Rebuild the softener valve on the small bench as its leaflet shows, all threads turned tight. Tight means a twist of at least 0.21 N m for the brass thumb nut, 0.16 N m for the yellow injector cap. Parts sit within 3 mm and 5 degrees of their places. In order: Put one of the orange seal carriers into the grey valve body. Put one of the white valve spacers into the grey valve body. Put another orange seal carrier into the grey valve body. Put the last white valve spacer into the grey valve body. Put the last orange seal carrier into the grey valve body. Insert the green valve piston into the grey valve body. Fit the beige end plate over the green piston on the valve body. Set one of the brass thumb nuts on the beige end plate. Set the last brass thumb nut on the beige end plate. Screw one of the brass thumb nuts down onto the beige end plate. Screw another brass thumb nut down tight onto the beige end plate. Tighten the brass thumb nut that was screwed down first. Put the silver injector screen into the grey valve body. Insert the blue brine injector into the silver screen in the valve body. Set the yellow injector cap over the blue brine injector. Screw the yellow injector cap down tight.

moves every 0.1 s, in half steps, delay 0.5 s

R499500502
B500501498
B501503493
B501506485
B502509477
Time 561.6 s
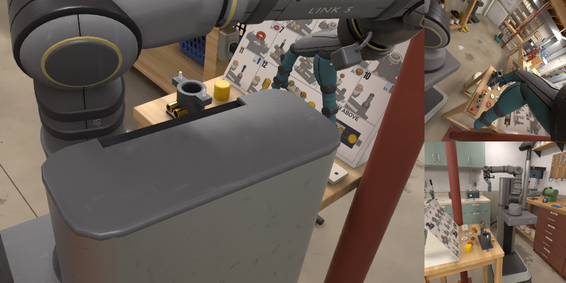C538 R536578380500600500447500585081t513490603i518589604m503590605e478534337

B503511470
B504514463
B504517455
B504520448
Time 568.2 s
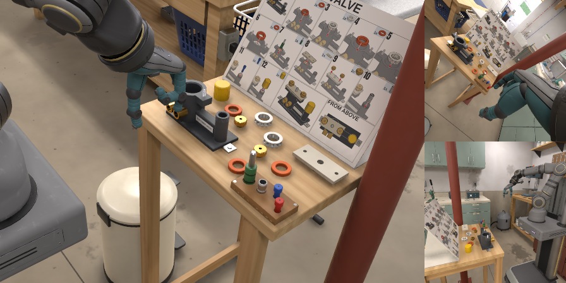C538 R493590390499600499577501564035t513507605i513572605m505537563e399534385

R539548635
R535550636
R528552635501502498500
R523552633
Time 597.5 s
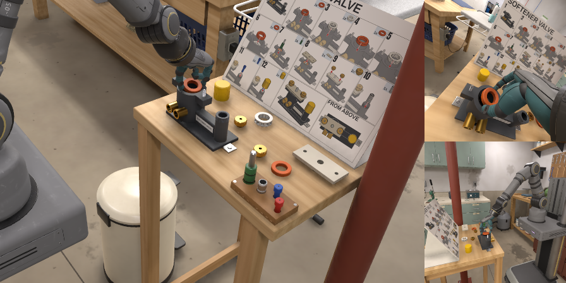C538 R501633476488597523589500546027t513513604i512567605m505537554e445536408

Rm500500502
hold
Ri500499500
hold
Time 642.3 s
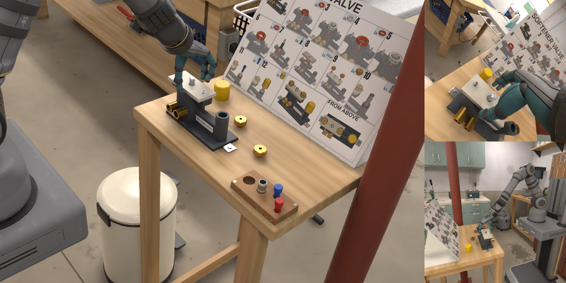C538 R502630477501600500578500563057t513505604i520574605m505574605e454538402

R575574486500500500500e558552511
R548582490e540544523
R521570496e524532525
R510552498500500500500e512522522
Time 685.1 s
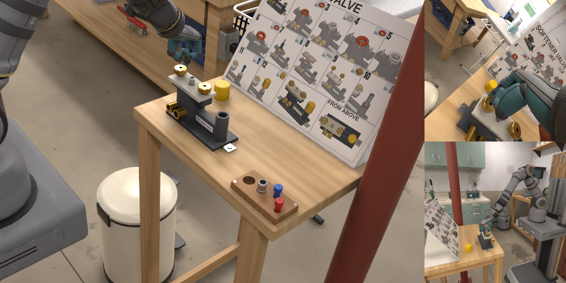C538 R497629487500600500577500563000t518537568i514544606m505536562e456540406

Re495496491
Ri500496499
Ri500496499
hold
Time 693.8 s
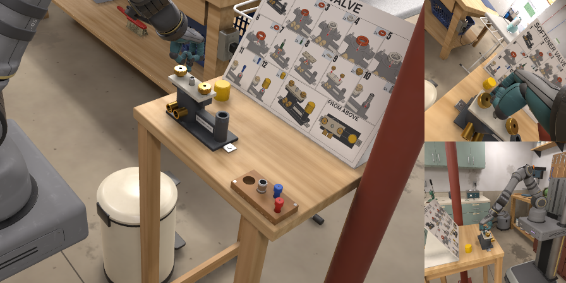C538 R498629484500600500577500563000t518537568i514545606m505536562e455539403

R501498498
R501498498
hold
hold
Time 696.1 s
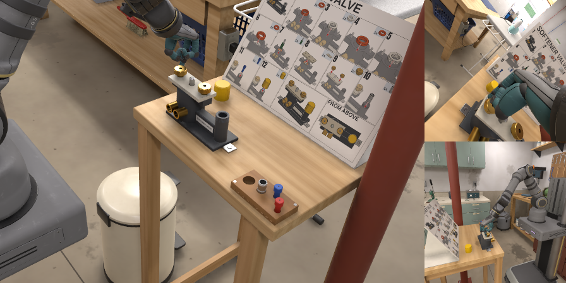C538 R497629488500600500577500563000t518537568i514543605m505536562e456540406

R456500492
R450500516i501495498
R461500547i501495498
R488500566
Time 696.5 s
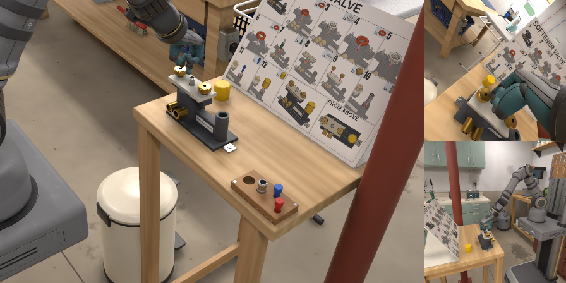C538 R497629482500600500578500563000t518537568i514545606m505536562e455538402

R525500560
R548500540
R549498507
R533498483
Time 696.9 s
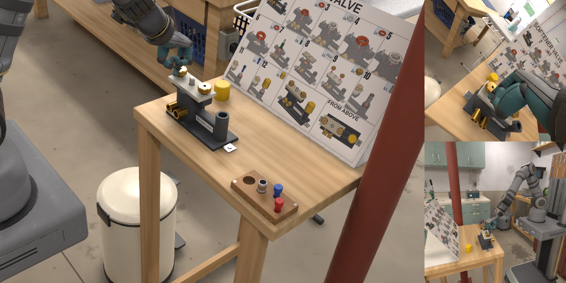C538 R490629483500600500577500563000t518537568i515539604m505536562e451537403

R519498469
R511498468i500501501
R509500467
R504500469i500496499
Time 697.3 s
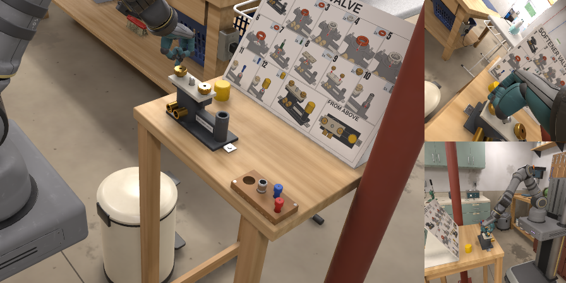C538 R495629491500600500577500563000t518537568i515538604m505536562e457541408

R497500471i500497499
R490500472i500495499
R479500472i501495498
R471500477i501494498
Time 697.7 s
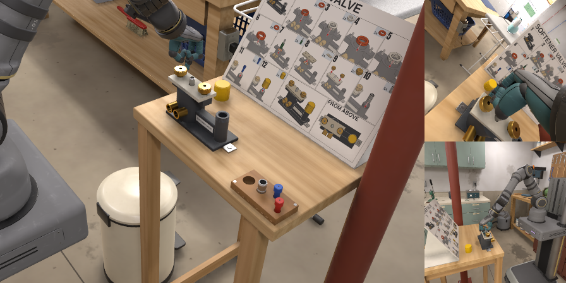C538 R498629486500600500577500563000t518537568i514544606m505536562e456540405

R458500496i501496499
R453500519i500497499e492498508
R466500546i500501500
R490500561
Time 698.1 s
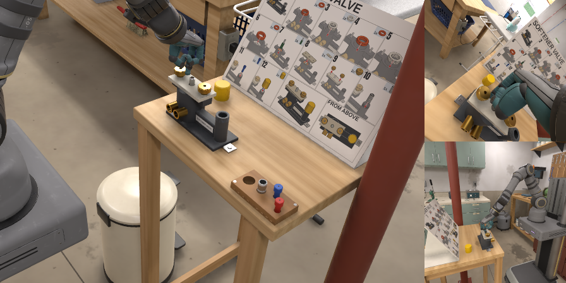C538 R497629481500600500578500563000t518537568i514543605m505536562e454538402

R525500556
R549500538i500499500
R548498509
R533498483i500499500
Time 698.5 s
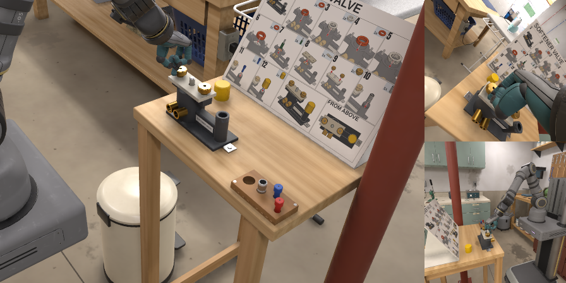C538 R490629483500600500577500563000t518537568i515538604m505536562e452537403

R519498471i500501500
R512498466
R509500469
R502500468i499500500
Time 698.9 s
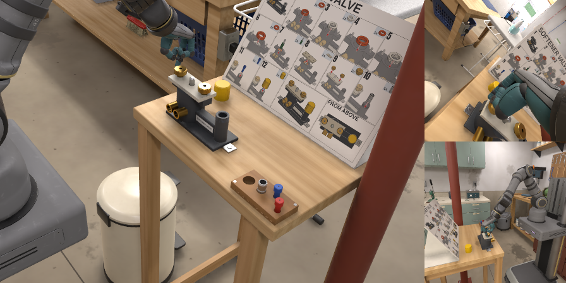C538 R495629490500600500578500563000t518537568i515539604m505536562e458542407

R495502470i500499500
R488500471
R479500472i501495499
R474500474
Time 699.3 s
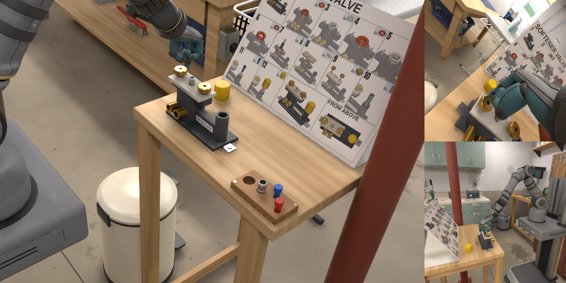C538 R498629486500600500577500563000t518537568i514542605m505536562e457540405

R479500483i501495498
Ri500496499
Ri499500500
Ri500501500
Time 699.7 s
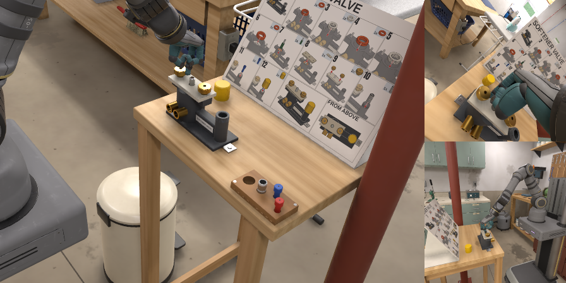C538 R497629481500600500578500563000t518537568i514544606m505536562e454538402

Ri500502501
hold
Ri500500501
hold
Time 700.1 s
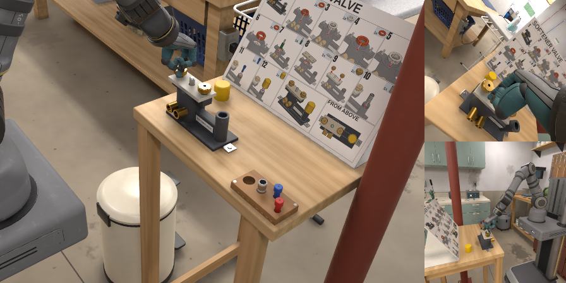C538 R494629479500600500577500563000t518537568i515539604m505536562e452536401

hold
R500484506
R500470515i500499500
R503468529
R504478538i499500500
R502490531i500501500
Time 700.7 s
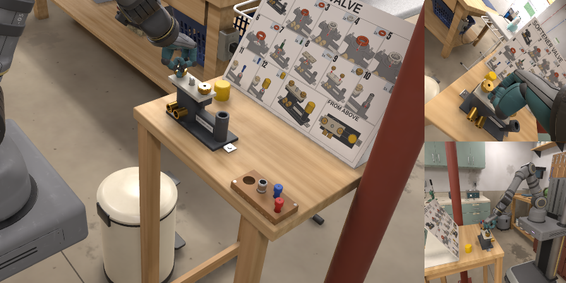C538 R494629479500600500577500563000t518537568i515540604m505536562e452536401

R501496518
hold
Ri500501500
Ri500501500
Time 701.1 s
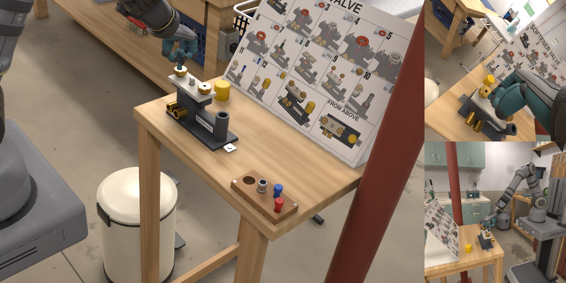C538 R494625482500600500577500563000t518537568i515539604m505536562e451536401

Ri499502501
Rt500501506i499509503m500500504
Rt498494523i498524504m499504519
Rt496474535i500538502m499524537
Rt496454528i503537499m501544536
Rt497459513i505529496m501544522
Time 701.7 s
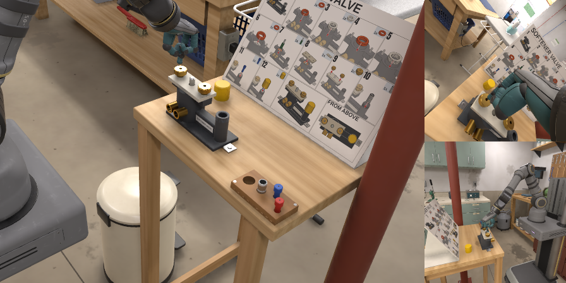C538 R494624485500600500577500563000t518537568i515538604m505536562e453537403

Rt499476501i504518496m501532506
Rt500490498i504511497m500516500
Rt500496499m500507500
hold
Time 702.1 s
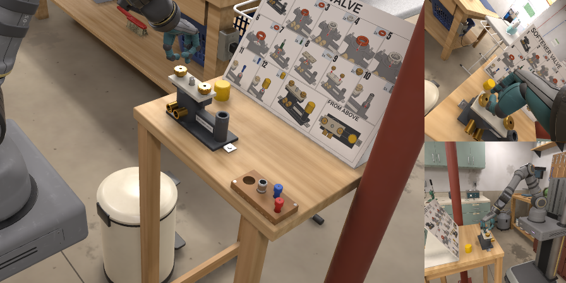C538 R494624485500600500577500563036t514515603i515571608m505556599e453537403

Rt500504501i501500500m500498500
Rt500512501i500494500m500491500
R501502498500498500500t500516501i500490500m500488500
R501504498500488500500t500513500i500491499m500488500
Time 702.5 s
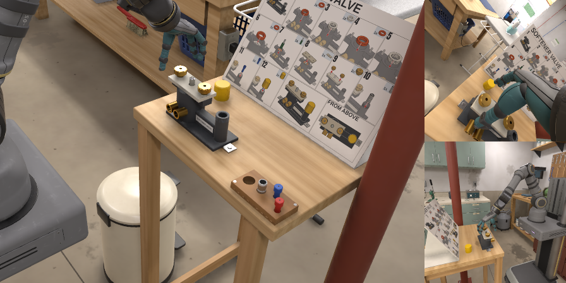C538 R494624485500600500577500563081t513490603i520586605m505589605e453537403

R503504499500476500500t500512500i500491499m500488500
R502506501500466500500t500507500i500489500m500488500
R502508501500460500500t500507500i500494500m500495500e534512475
R500510500500458500500i500495500m500495500
R501510498500456500500t500506500
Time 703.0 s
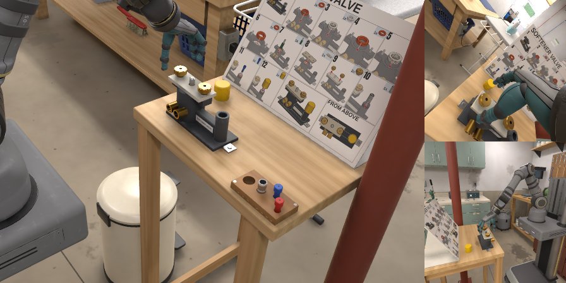C538 R494624485500600500577500563068t513501605i520579606m505581605e453537403

R501510498499456502500t500499500i500499500m500499500
R503512499499454502500t500505499i500497500m500497499
R503512499500454500500t500499500i500498500m500499500
R503510499502454501500i500499500
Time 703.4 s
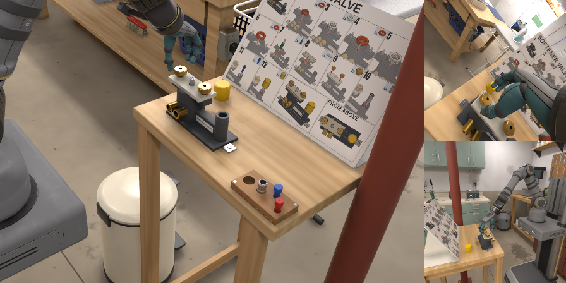C538 R494626485500600500563500578043t513513604i520568605m505568605e458539399

R500508500502454501500
R500506500500454500500
R503506499500456500500
R503506499500458500500
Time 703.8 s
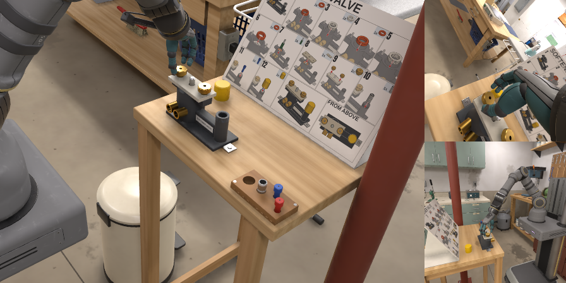C538 R494628485500600499541501591037t513516604i520565605m505565605e468545393

R501506498500460500500
R500504500500462500500
R500502500500472500500
hold
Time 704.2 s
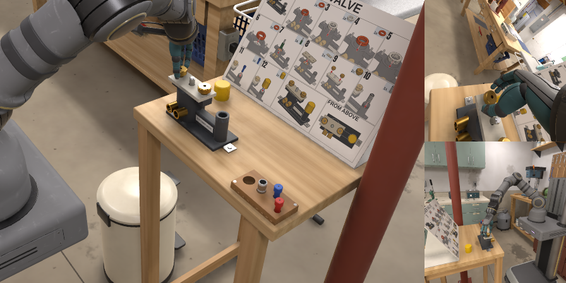C538 R494629485500600500515500599038t513515604i520565605m505565605e478555387

hold
hold
hold
Rt500504500i500496500m500496500
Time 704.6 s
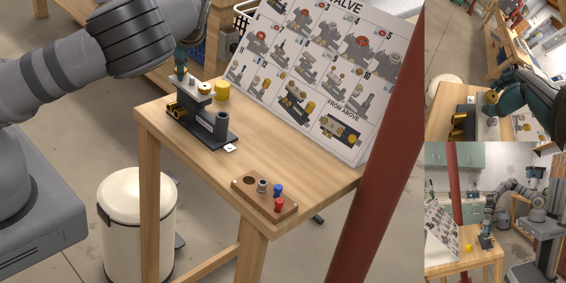C538 R494630485500600500492500600038t513515604i520565605m505565605e484565385

Rt500505500i500495500m500495500
Ri500495500m500495500
Rt500504500i500495500m500495500
Rt500504500i500495500m500495500
Rt500504500i500495500m500495500
